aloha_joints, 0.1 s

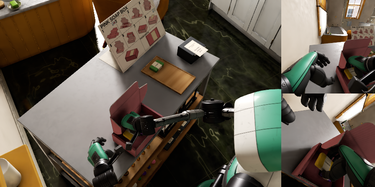R joints 64 2 -57 88 8 -102 49, 563 40 835, 0 -21 -98, 100 0 0, 45, tips 15 16 124, 21 76 126, 4 76 126, -12 72 121, -27 76 109. L joints 31 34 0 116 60 -74 35, 556 187 929, 8 -64 -76, -100 -1 -10, 47, tips 15 -16 125, 21 -78 125, 4 -78 126, -12 -78 122, -27 -80 109. Torso joints 178. Base. Camera 172 475 1904, 36 -47 -81, -80 -60 -1
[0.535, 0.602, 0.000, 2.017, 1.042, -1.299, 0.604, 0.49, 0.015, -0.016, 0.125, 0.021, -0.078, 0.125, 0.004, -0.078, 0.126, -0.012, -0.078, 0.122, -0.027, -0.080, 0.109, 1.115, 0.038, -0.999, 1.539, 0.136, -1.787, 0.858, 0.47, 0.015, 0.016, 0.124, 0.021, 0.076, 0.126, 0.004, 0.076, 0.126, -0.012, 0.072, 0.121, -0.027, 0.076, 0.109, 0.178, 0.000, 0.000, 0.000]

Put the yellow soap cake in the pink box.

[0.535, 0.602, 0.000, 2.018, 1.043, -1.299, 0.604, 0.48, 0.015, -0.016, 0.125, 0.021, -0.078, 0.125, 0.004, -0.077, 0.125, -0.012, -0.078, 0.122, -0.028, -0.079, 0.109, 1.072, 0.028, -1.031, 1.491, 0.104, -1.714, 0.889, 0.31, 0.015, 0.034, 0.122, 0.020, 0.066, 0.123, 0.004, 0.070, 0.125, -0.013, 0.071, 0.121, -0.027, 0.076, 0.109, 0.178, 0.000, 0.000, 0.000]
